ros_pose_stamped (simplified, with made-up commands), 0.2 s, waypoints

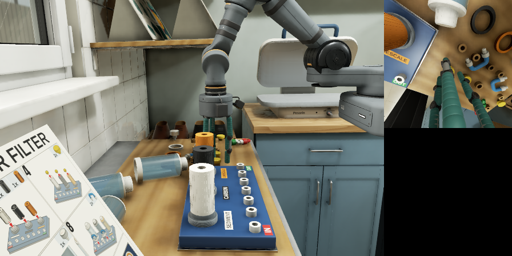R 543 14 879, 0 0 -100, 97 -25 0, 54. Base. Camera 545 945 1207, 7 -97 -24, -100 -7 -3
pose: {position: {x: 0.5428, y: 0.0138, z: 0.8791}, orientation: {x: 0.791, y: 0.612, z: 0.001, w: 0.000}}
gripper: {position: 0.0538}
base: {forward: 0.0000, left: 0.0000, turn_left: 0.000}

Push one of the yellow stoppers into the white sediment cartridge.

pose: {position: {x: 0.5430, y: 0.0138, z: 0.8789}, orientation: {x: 0.790, y: 0.613, z: 0.005, w: -0.001}}
gripper: {position: 0.0178}
